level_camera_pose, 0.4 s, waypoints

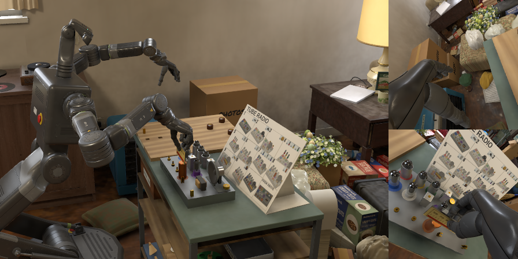R -45 828 1769, 0 100 0, 95 0 32, 0, tips 14 41 124, 23 54 125, 4 54 125, -10 43 56, -22 42 51. L -126 815 2556, 0 100 0, -80 0 -60, 96, tips 15 12 123, 21 -106 124, 4 -106 125, -13 -107 122, -28 -104 102. Base. Camera 1006, 0 39 92, 100 -1 0
R489707692500600500595500532000t500500500i500500500m500500500r500500500l500500500 L468704889500600500420500440096t500500500i500500500m500500500r500500500l500500500 B500500500

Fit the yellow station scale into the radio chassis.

R494712672500600500594500533000t503525489i498487494m501487493r500499500
